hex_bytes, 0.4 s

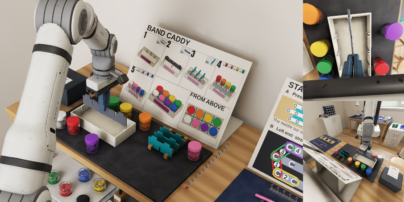R -111 855 1148, 0 100 -1, -62 -1 -79, 2. Camera 954, 3 58 81, 100 -5 0

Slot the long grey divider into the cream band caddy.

7B580881E800800800FFF
